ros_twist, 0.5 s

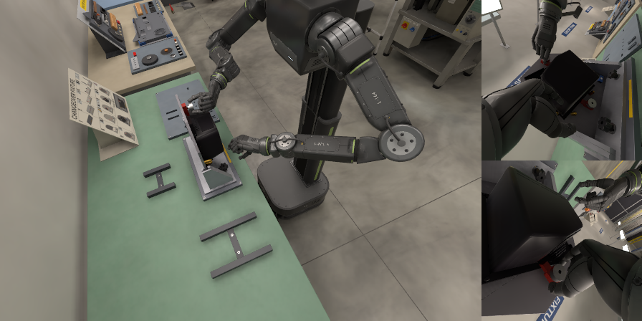R 500 36 1176, 100 0 1, 0 95 -30, 23, tips 13 15 104, 12 64 106, 5 37 62, -9 34 55, -18 33 48. L 418 199 1046, 62 -21 -75, -48 66 -58, 27, tips 13 -12 104, 13 -66 105, 6 -36 63, -8 -34 56, -17 -33 50. Base. Camera 522 691 1701, -13 -56 -82, -92 38 -11

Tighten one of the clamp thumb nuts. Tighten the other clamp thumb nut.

right_twist: {linear: {x: 0.001, y: 0.000, z: 0.000}, angular: {x: 0.00, y: -0.01, z: 0.00}}
right_gripper: {position: 0.023}
right_thumb: {thumb_x: 0.000, thumb_y: 0.000, thumb_z: 0.000}
right_index: {index_x: 0.000, index_y: 0.000, index_z: 0.000}
right_middle: {middle_x: 0.000, middle_y: 0.000, middle_z: 0.000}
right_ring: {ring_x: 0.000, ring_y: 0.000, ring_z: 0.000}
right_little: {little_x: 0.002, little_y: 0.000, little_z: 0.003}
left_twist: {linear: {x: -0.009, y: -0.036, z: -0.034}, angular: {x: 0.55, y: -0.39, z: -0.15}}
left_gripper: {position: 0.027}
left_thumb: {thumb_x: 0.000, thumb_y: 0.000, thumb_z: 0.000}
left_index: {index_x: 0.000, index_y: 0.000, index_z: 0.000}
left_middle: {middle_x: 0.000, middle_y: 0.000, middle_z: 0.000}
left_ring: {ring_x: 0.000, ring_y: 0.000, ring_z: 0.000}
left_little: {little_x: 0.000, little_y: 0.000, little_z: 0.000}
cmd_vel: {linear: {x: 0.000, y: 0.000}, angular: {z: 0.000}}
